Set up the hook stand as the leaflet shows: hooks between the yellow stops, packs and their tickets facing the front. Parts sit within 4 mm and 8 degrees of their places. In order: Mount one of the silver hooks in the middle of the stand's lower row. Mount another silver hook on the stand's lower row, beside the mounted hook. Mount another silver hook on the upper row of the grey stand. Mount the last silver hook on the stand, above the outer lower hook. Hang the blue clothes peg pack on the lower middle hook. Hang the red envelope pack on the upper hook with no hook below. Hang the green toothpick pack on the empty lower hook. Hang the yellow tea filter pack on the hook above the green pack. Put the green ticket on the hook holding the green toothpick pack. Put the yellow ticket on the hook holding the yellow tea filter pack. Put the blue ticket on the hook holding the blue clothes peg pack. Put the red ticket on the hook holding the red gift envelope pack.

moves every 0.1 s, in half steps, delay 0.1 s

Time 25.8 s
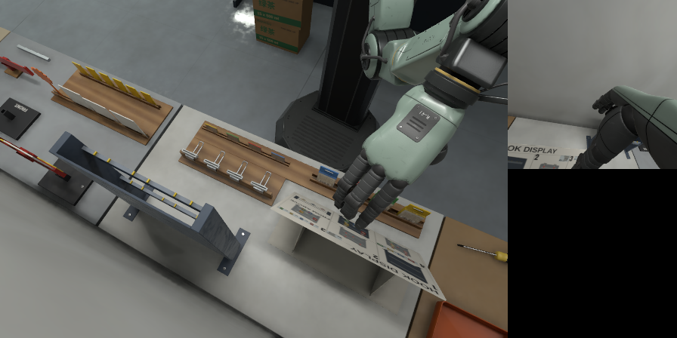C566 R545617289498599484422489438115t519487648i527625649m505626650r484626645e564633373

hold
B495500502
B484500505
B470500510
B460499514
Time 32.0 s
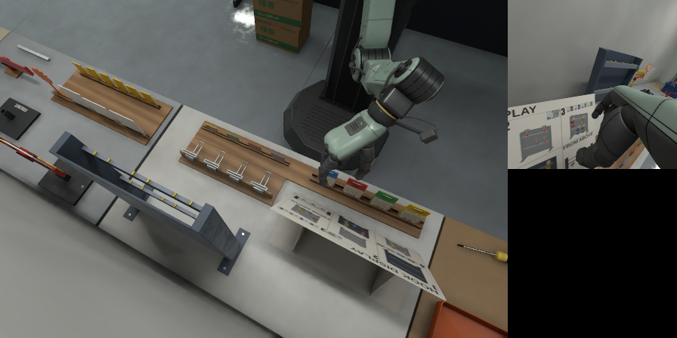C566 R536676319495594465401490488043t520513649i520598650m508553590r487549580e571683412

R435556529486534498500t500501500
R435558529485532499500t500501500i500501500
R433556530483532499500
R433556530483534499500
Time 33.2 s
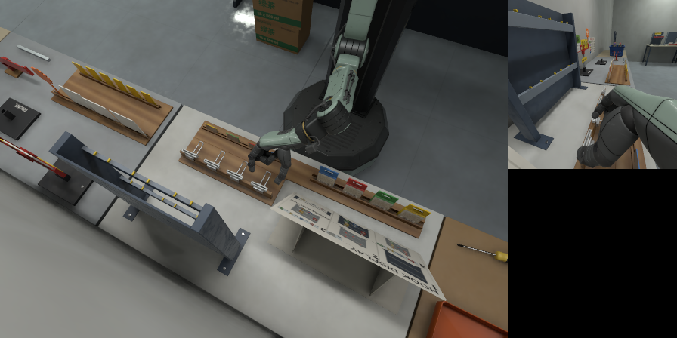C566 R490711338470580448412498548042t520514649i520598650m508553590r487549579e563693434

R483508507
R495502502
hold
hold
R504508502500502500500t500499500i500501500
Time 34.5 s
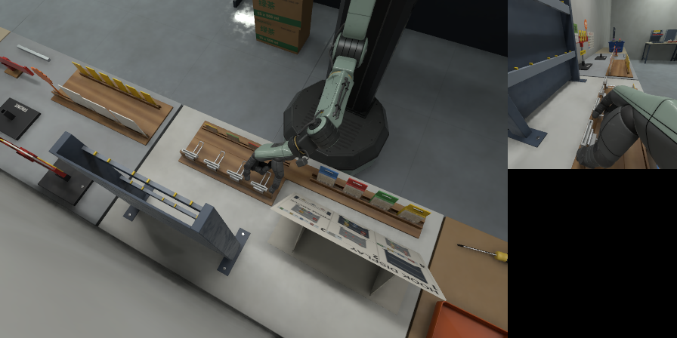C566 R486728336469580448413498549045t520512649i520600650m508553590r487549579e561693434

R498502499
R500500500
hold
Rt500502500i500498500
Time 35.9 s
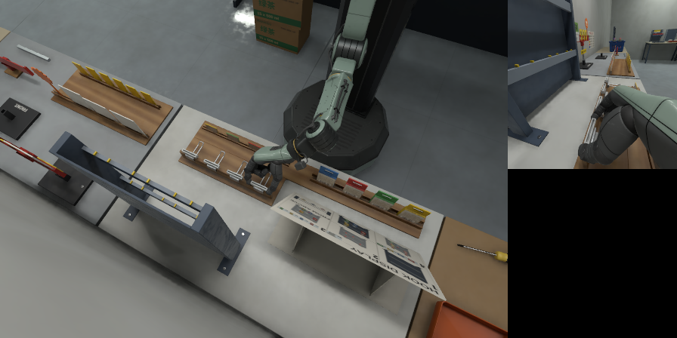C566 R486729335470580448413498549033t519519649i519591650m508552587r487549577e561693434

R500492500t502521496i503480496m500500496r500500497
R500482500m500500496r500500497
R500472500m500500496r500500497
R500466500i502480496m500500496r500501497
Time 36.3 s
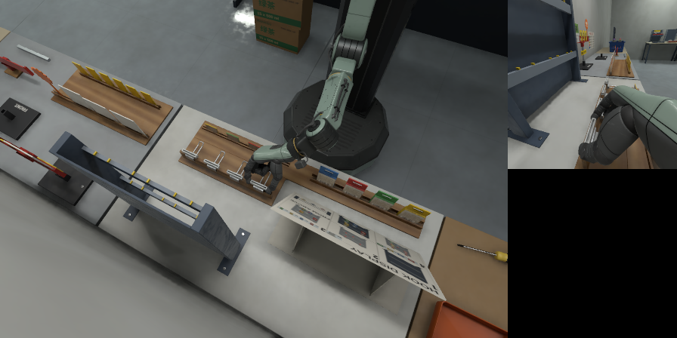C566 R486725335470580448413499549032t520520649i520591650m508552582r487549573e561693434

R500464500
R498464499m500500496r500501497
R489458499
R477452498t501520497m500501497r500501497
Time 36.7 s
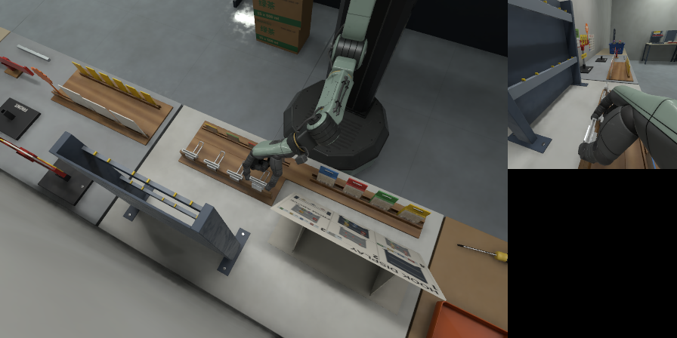C566 R486718335470580448413499549032t520520649i520591650m508552578r487550570e561692433

R453448497
R431446496
R423446494m500501499r500501499
R421446493
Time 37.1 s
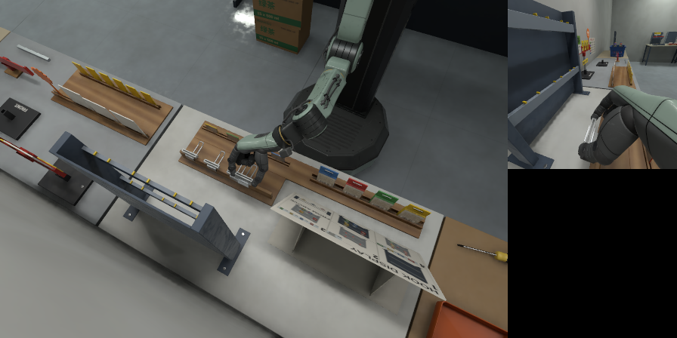C566 R474707335470580448413499549033t520520649i520591650m508553576r487551568e556690428

R420444495
R422446496
R421448493
R419450488
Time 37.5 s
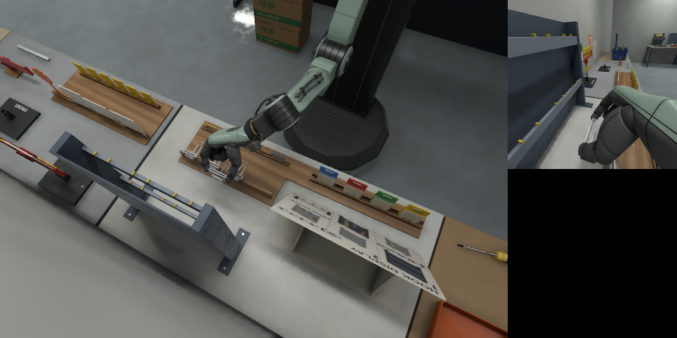C566 R457695333470580448413499549033t520520649i520591650m508554575r486551567e546684421

R419456479
R419466470
R427478463
R440486463
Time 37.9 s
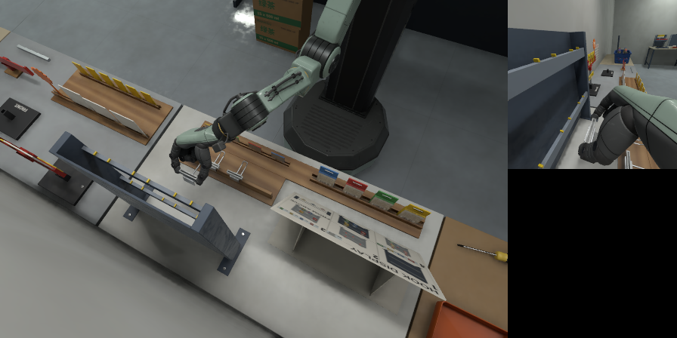C566 R439687328470580448413499549033t520520649i520591650m508554575r486551567e534674412

R458494471
R476498482
R491500491
hold
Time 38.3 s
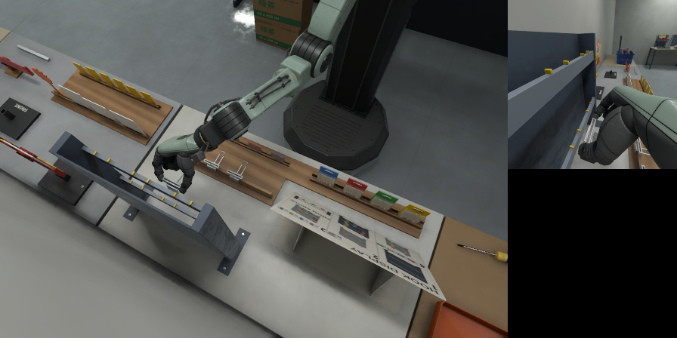C566 R430685323470580448413499549033t520520649i520591650m508554575r486551567e527666407

hold
hold
hold
R495502487
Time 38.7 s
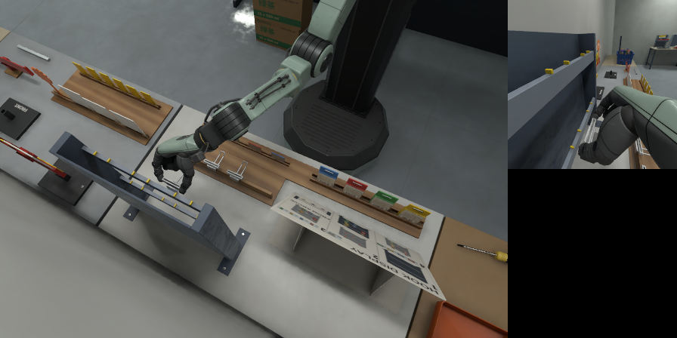C566 R430686323470580448413499549033t520520649i520591650m508554575r486551567e527665406

R491506473500498500500
R489510468
R489512472
R489506477
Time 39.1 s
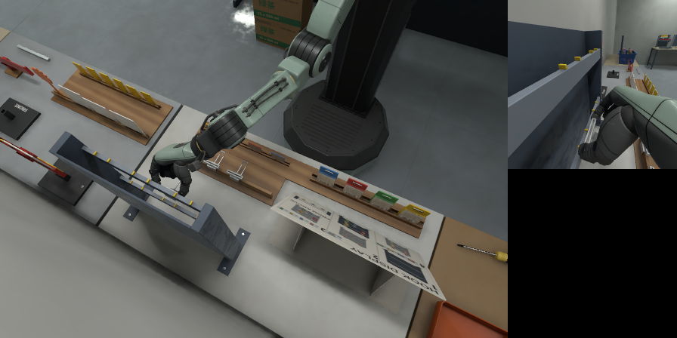C566 R428688317470580448412499548033t520520649i520591650m508554575r486551567e525660402

R490502480
R492502485
R494502488
R497510496498500495500
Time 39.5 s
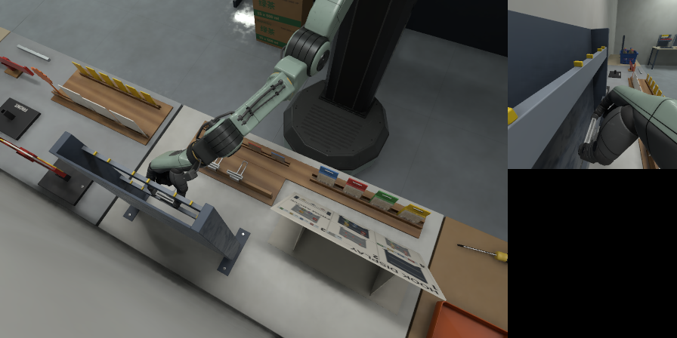C566 R426688313470580448412498548033t520520649i520591650m508554575r486551567e523656400

R498516499494500490500
R498518504493500488500
R500516504494500488500
R500512504
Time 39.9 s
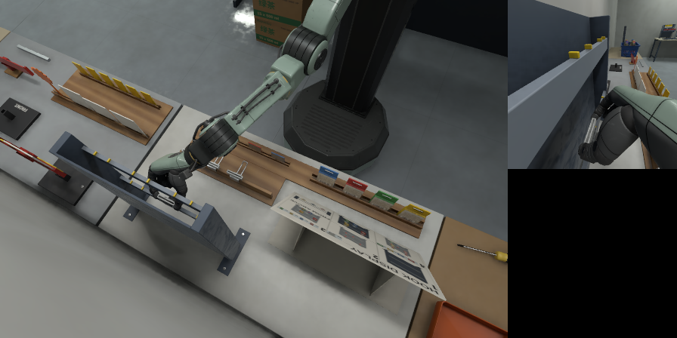C566 R426692313476580445412507548033t520520649i520591650m508554575r486551567e522655400

R499510502
R496506503
R494500504503500504500
R496502503506500512500
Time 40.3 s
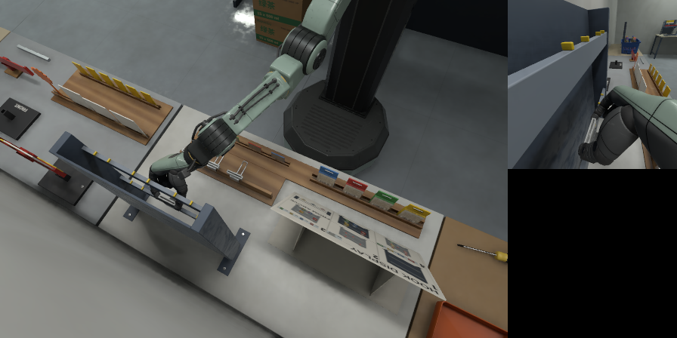C566 R425694314477580444413508548033t520520649i520591650m508554575r486551567e521655401

R501504498507500517500
R504506497506500512500
R503504499
R502504501
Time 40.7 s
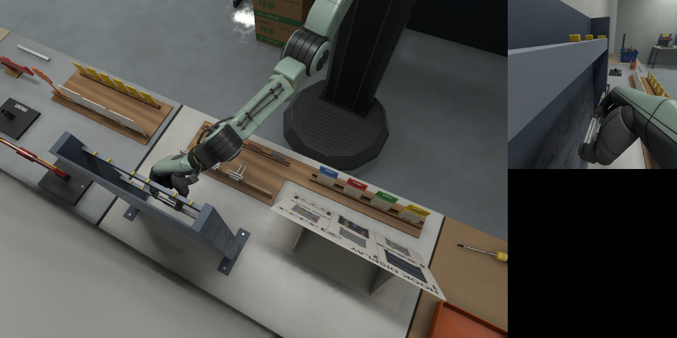C566 R425695314470580448412498548033t520520649i520591650m508554575r486551567e523657400

hold
hold
Rt501516498i501485498
Rt500505500i500495500
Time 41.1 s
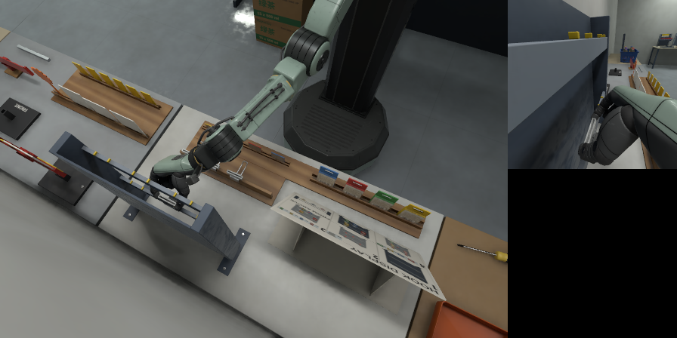C566 R425695314470580448412498548034t520520649i520591650m508554575r486551567e523657400

Rt500499500i500501500
hold
Rt500499500i501501500
hold
Rt500497500i500502500
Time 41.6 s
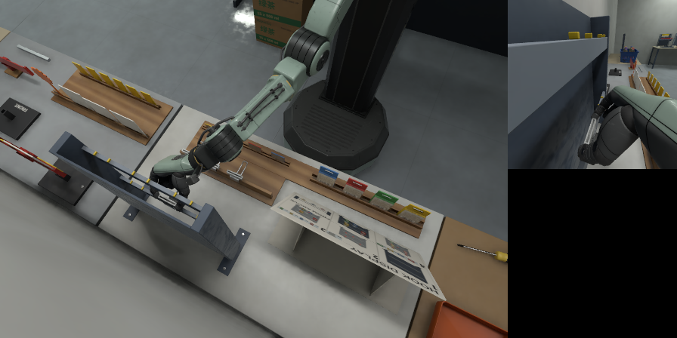C566 R425695314470580448412498548037t519517649i520593650m508554575r486551567e523657400

Rt500495500i500506500m500499504r500499503
Rt500496500i500505500m500499507r500499506
Rt500498500m500500507r500499507
R502500501m500500507r500499507
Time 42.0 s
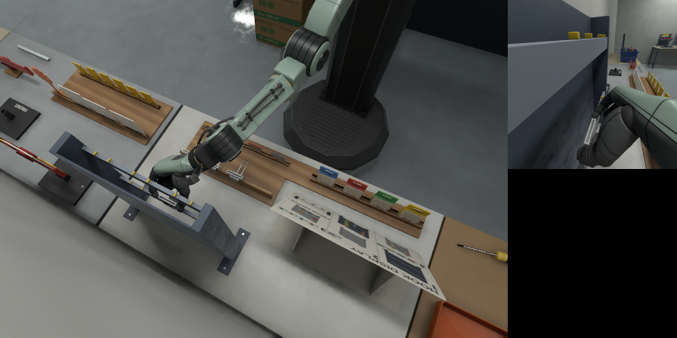C566 R425695314470580448412498548043t519513649i520598650m508553581r487550572e523657400

R506496510t500501500m500500507r500499506
R512492521m500499506r500498505
R519486538r500499503
R528482553
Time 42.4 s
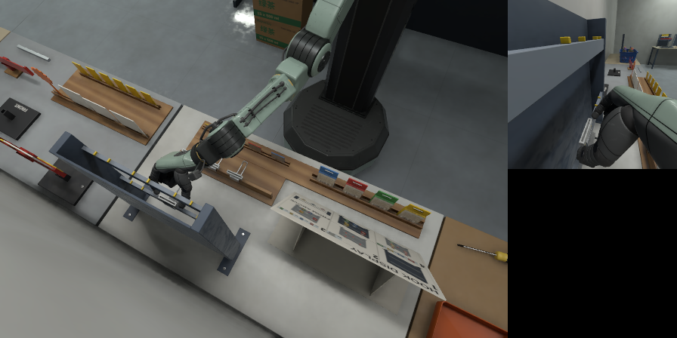C566 R427694317470580448412498548042t519514649i520598650m508552589r487549579e524660402

R537486562
R545498568
R554516568
R560538560
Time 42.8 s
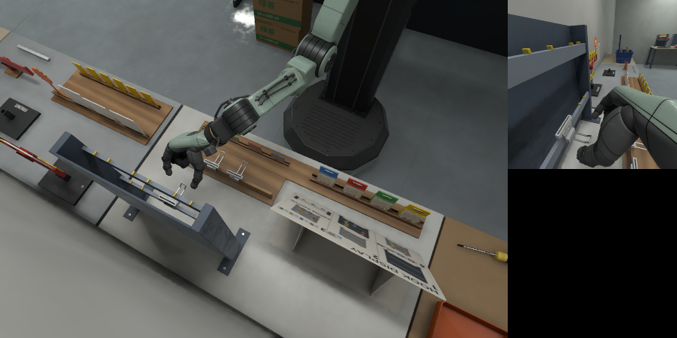C566 R438693333470580448412498548042t519514649i520598650m508552589r487548580e534676416

R565558549
R565572540
R563576535
R565574536
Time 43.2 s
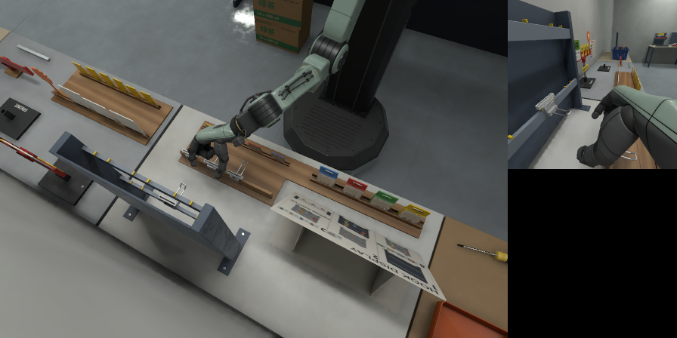C566 R450705341470580448412498548042t519514649i520598650m508552589r487548580e543685425

R568566535
R567556536
R559544530
R541528522
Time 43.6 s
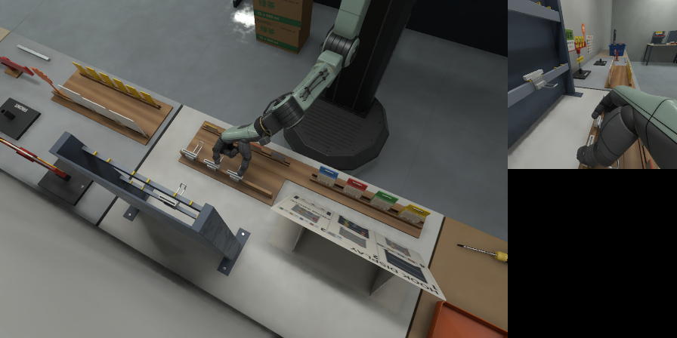C566 R465718349470580448412498548042t519514649i520598650m508552589r487548580e555693437

R523516511
hold
R502502501
hold
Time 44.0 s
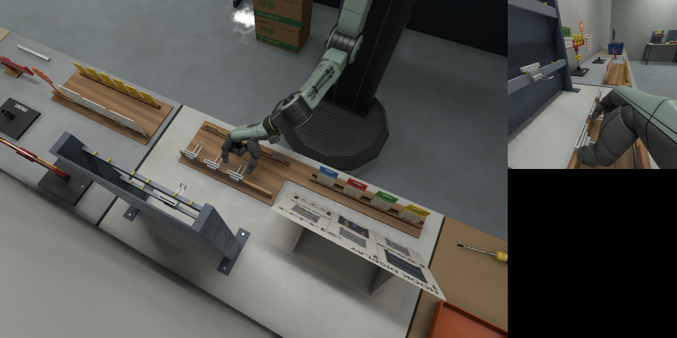C566 R469721351470580448412498548042t519514649i520598650m508552589r487548580e559695442

hold
R497506496t500498500i500502500
R494514490
R491524482i500502500
R488532479
R491526482
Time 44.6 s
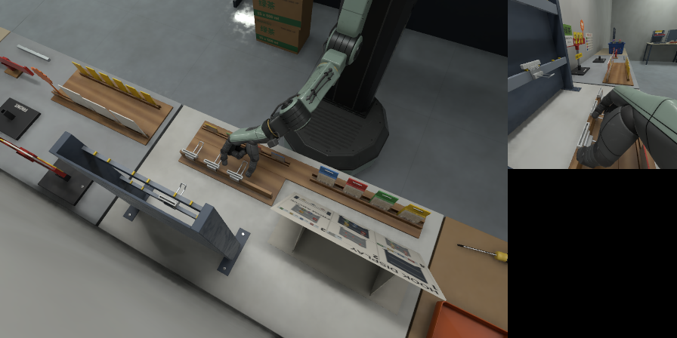C566 R468724349470580448412498548044t519512649i520600650m508552589r487548580e558694440

R494518488
hold
R499500497
hold
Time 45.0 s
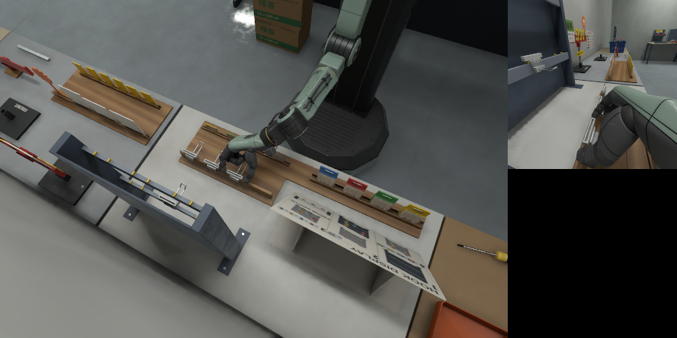C566 R467729346470580448412498548045t519512649i520600650m508552589r487548580e556693438

hold
Rt500501500i500499500
Rt500505500i500495500
hold
Rt500505500i500495500
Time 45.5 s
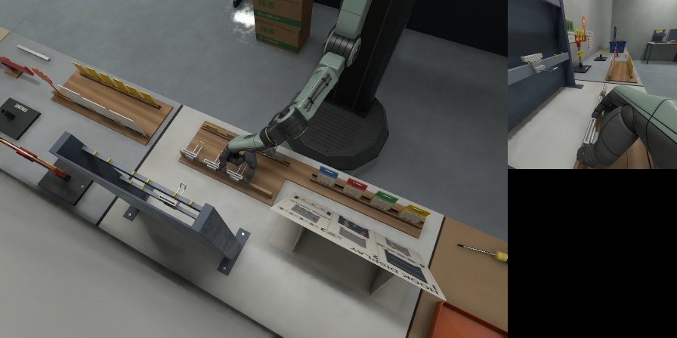C566 R467728346470580448412498548041t519515649i520598650m508552589r487548580e556693438

Rt500504500i500495500
Rt500504500i500495500
Rt500504500i500495500
hold
Rt501511498i501489498m500500497r500500497
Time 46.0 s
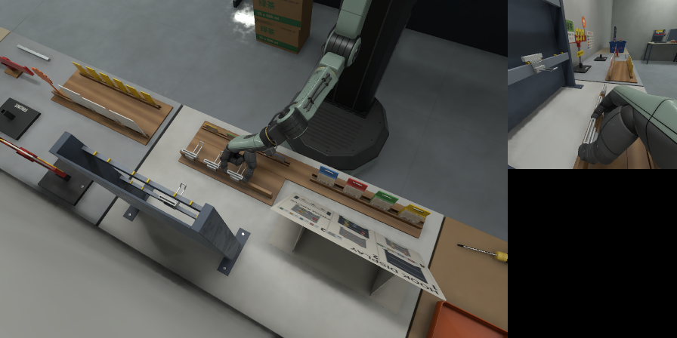C566 R467728346470580448412498548035t519518649i519593650m508552589r487548580e556693438

Rt501518497i502482497m500500496r500500496
Rt501519497i502481497
R500492500t502521497i503480497m500500496r500500497
R500482500m500500496r500500497
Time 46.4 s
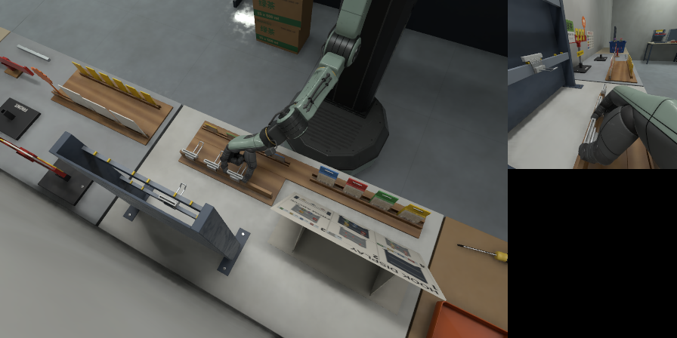C566 R467728346470580448412498548033t519520649i519591650m508552585r487548576e556693438

R500472500m500500496r500500497
R500466500i502480496m500500496r500501497
R500464500m500500496r500501497
R498462499
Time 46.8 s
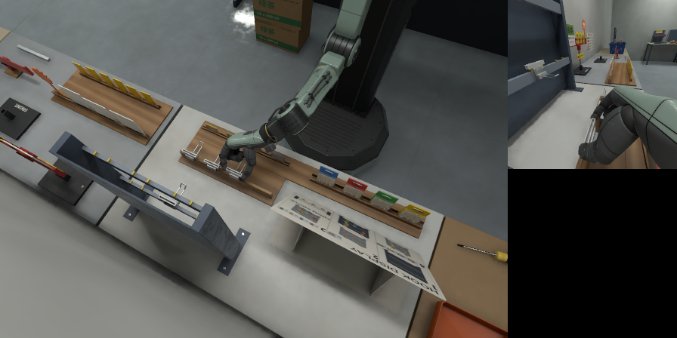C566 R467721346470580448412498548033t519520649i520591650m508552579r487549572e556693437

R488458501m500501497r500501497
R473452500
R447448499
R424446497m500501499r500501498
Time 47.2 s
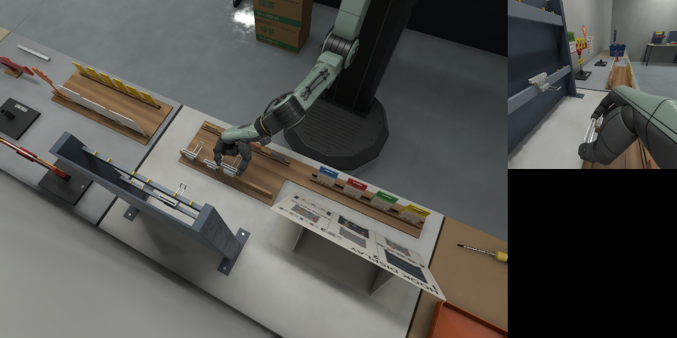C566 R463712346470580448412498548033t519520649i520591650m508553577r487550569e554692435

R415448497
R414448499
R414446499
R414444499
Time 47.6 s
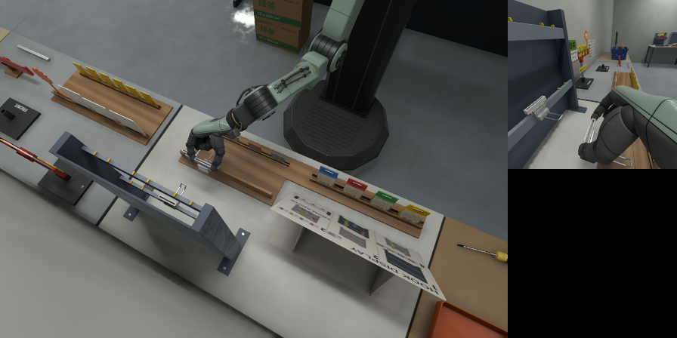C566 R444701346470580448412499548033t519520649i520591650m508554576r487551567e543686428

R415446497
R415450493
R412456485
R412466476
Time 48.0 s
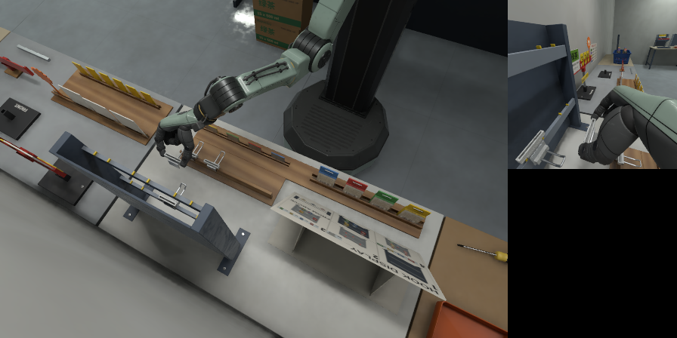C566 R425690344470580448412499548033t519520649i520591650m508554576r487551567e529677421

R419476466
R431486463
R453494469
R474498481
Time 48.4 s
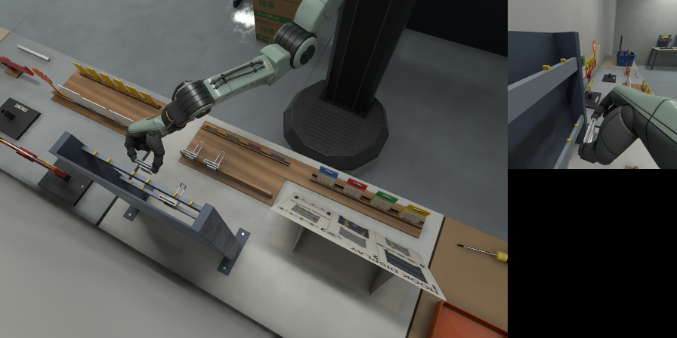C566 R408685337471580448412499548033t519520649i520591650m508554576r487551567e516663413

R491500491
R499500497
hold
hold
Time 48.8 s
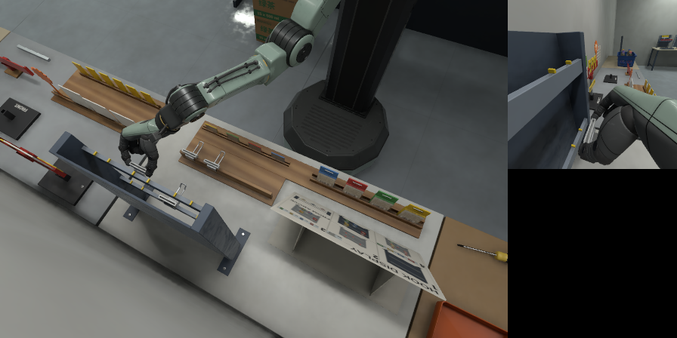C566 R405685336470580448412498548033t519520649i520591650m508554576r487551567e513659411

R494504488
R490508480
R488510474
R487512472
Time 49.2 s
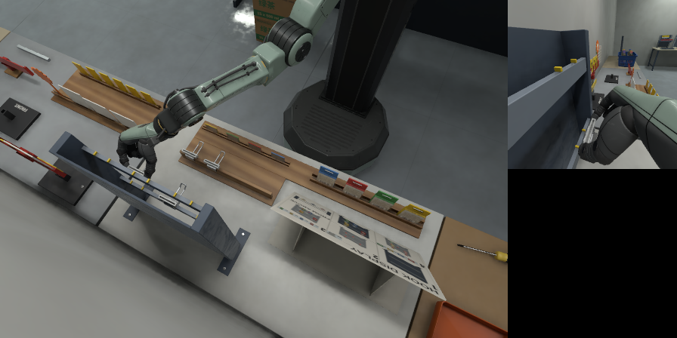C566 R404687333470580448412498548033t519520649i520591650m508554576r487551567e512656410

R488506474
R490502480
R493502486
R496502489
